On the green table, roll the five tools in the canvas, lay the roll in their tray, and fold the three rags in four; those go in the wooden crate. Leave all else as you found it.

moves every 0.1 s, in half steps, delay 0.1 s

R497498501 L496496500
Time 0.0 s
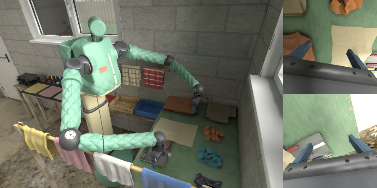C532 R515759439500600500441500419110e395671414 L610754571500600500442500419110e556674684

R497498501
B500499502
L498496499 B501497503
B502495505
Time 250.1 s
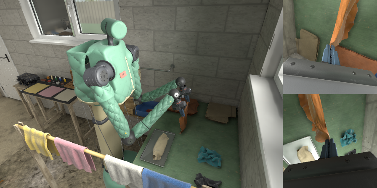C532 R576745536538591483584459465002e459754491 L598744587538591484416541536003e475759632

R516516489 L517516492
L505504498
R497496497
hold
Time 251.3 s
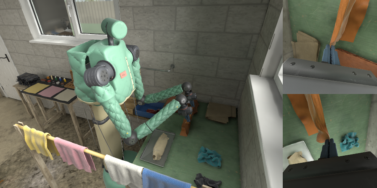C532 R588756532533593485586464464002e463753490 L609756583533593485414536536003e483759628

R532530481503500503500 L534530486503500503500
R532530481502500505500 L532528487503500503500
R532530481 L532528487503498503500
R529528482501500503500 L530528487e533496479
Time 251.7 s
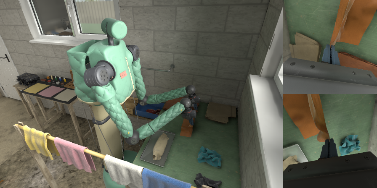C532 R594762529531594487587467464002e466752490 L616762580531594487413534537003e487758627

R527528483501500503500 L530528487501500503500e531496479
R527528483500502504500 L529528488501500503500
R529528484 L529528488503500503500
R529528484501500503500 L529528488
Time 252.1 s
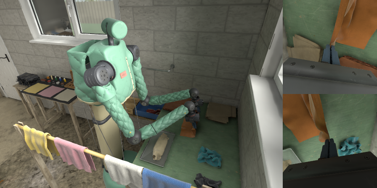C532 R601770526528595488588469463002e471750490 L623770577528595488412531537003e494757623

R529528484501500503500 L532526487503500503500
R529528482501500503500 L532528487
R532528481500500504500 L532528487503500503500
R533528479e535484509 L534528486e538492477
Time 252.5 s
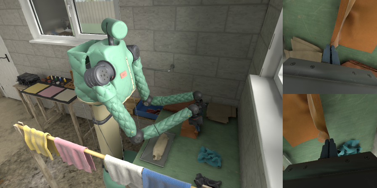C532 R606775523526596489588471463002e474748490 L628775575526596489412528537003e498756621

R535526480501500503500 L534528486
R535528480 L537528485502500501500
R537528481501500503500 L539528486501500503500
R537528481 L539528484501498503500
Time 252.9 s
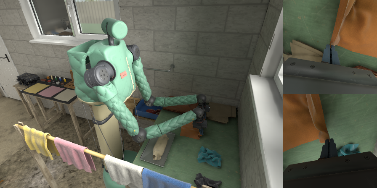C532 R614782520525596489589473463002e479746490 L636782571525596490411527538003e504755618

R537528479 L539528484
R538526477499502502500 L539524484502500501500
R537522479501502503500 L539520484504500502500
R537520479 L539520484e549482473
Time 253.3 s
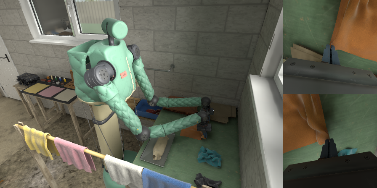C532 R622788517523597490589475462002e486742491 L644788568523597490411525538003e511753615

R537518479 L539518486e547482472
R537516479 L539514486e548480475
R537510479 L539512486e549478477
R524506484 L526506490
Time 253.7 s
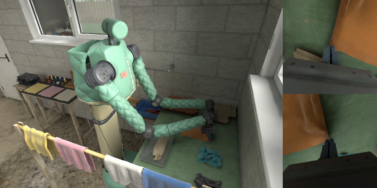C532 R631793513522597491589476462002e495737491 L653793564522597491411524538003e520749609

R508500491 L511500496
hold
R495496496
hold
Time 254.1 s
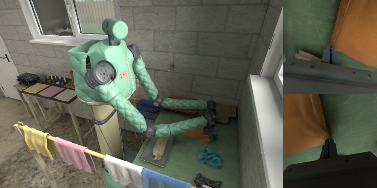C532 R633793512522597490589476462002e496736491 L655793564522597491411524538003e521749609

hold
R489484500498500499500 L491482505501500498500
R478470506 L482468512499500497500
R472462510497500497500 L474462515499500497500
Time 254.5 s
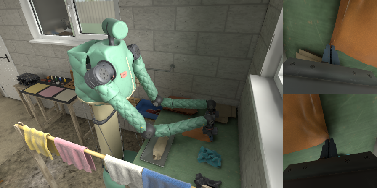C532 R632791513523597490589475462002e495737491 L654791564523597491411525538003e521749609

R472462510 L471464516499500497500
R472466510499500497500 L474464515500500496500
R472470510499500497500 L474468515
R475470509 L474470515499500497500
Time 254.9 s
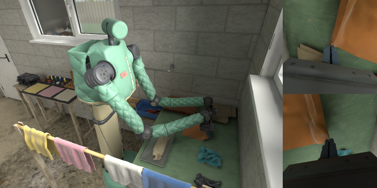C532 R626784516526596489589472463002e489741490 L647784567525596489412528538003e515752614

R474470510497500497500 L474470515499500497500
R472472510 L474472515500500496500e487506505
R469472511497502497500 L474470515e486506503
R470472509 L472472514500500496500
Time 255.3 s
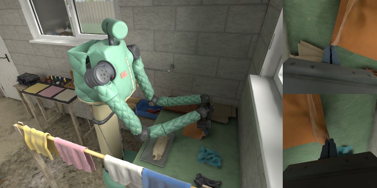C532 R620778519528595488588470463002e484743490 L642778570528595488412530537003e509754616

R470476509499500497500 L471474516
R469482511497500497500 L471480516499498497500
R471484512 L471484516499498497500
R470488513497500497500 L471488518500500496500
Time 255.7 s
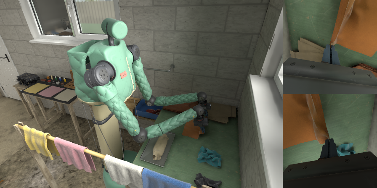C532 R615775521530595487587468463002e481745490 L637775573529595487413532537003e505755618

R468492513 L471490518
R466494514499500497500 L468494519499500497500
R467494512497502497500 L469492517500500496500e475506509
R466496514 L466496518500500496500
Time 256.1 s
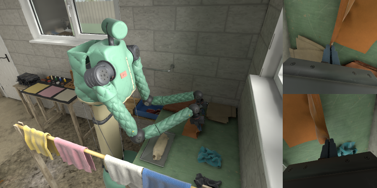C532 R608774525532594487586465463002e474748490 L630774577532594486414535537003e497757623

R466496514497500497500 L466494518
R466494514 L465496520499500497500
R466498514499500497500 L470496520500500496500
R478498510 L479498513
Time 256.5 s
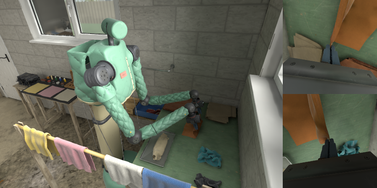C532 R602773529534593486586463464002e469751491 L624773581534593485415537537003e489758627

hold
L498498499500498500500
R498498495 L500498500
hold
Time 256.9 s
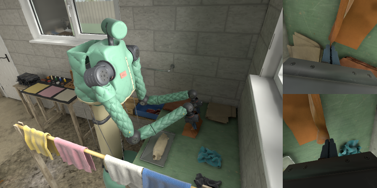C532 R601773530535593486585463464002e468751491 L623773581535593485415538536003e488758627

R497496497
R488500502498500499500 L491500505
R475506507 L483506510501500498500
R466512509497502497500 L477510514e479502504
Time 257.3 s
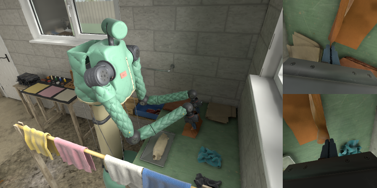C532 R600774530535593486585462464002e467751491 L622774582535593485415538536003e488758627

R465512511 L477512514499500497500
R466514509 L479514513499500497500
R468516508498500499500 L478516515
R471518507 L481516514502500496500
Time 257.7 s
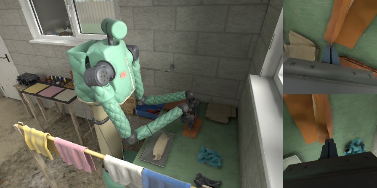C532 R593777533536592485585461464002e461753491 L617777584536592484415539536003e482759629

R471518507496500498500e477508508 L481518514500500496500
R471518507 L481518514
R471518507 L481516514501498498500
R474520504 L481520514
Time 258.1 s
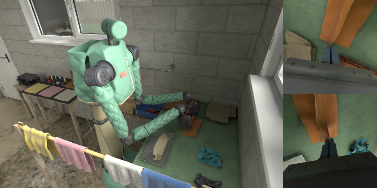C532 R587781536538591484584459465002e454756493 L613781587537591484416541536003e474759632

R473524506 L481522514e484500502
R474524504 L484522513e484500502
R475524502 L484522513e486500503
R478524501 L486524512e488500503
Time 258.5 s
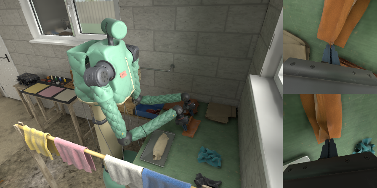C532 R582786538538591484584459465002e450757493 L609786589537591484416541535003e469759633

R480524502 L487522510
R483524499 L490522509
R486524498501502503500 L490522509504500502500
R488524497502502505500 L492522508503500503500
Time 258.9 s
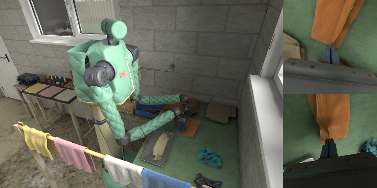C532 R579792540537592484584460464002e446758493 L607791590537592484416540536003e466759634

R488524497 L493522506503498503500
R491518496500500504500 L496516505503498503500
L498506504
hold
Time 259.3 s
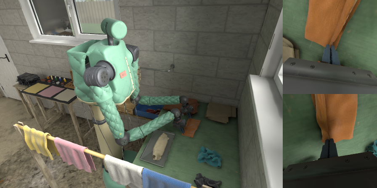C532 R578795540535593486585462464002e446758494 L606795590534593485415538536003e466759634

hold
R497496492 L502496505
R502480490 L504482502e513502495
R508462486 L506466501e518502493
R512452483 L510456498e525500493
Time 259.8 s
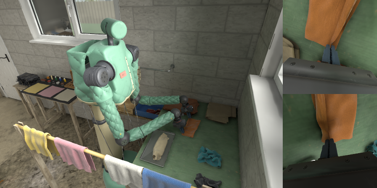C532 R578794540535593486585462464002e446758494 L606794590534593485415537536003e467759634

R514450482 L514454497e528498495
R519450482 L518458495e533500495
R521454481 L519460495e535500493
R524456480 L520460493e536500492
